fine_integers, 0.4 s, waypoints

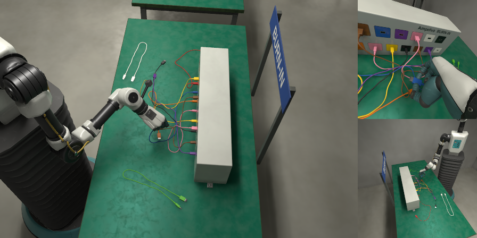R 395 -386 91, 29 2 -96, 5 -100 -1, 4, tips 18 32 107, 18 57 109, 7 45 63, -10 43 55, -22 42 51. Base. Camera -245 -950 1344, 47 34 -82, 62 -78 3
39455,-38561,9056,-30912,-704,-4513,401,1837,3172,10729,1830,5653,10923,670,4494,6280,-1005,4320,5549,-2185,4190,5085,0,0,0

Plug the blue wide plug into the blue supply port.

40023,-39209,9750,-31152,4246,-4465,0,1736,3812,10181,2132,4333,10119,672,4503,6282,-1018,4350,5524,-2144,4188,5088,-10,-2,0
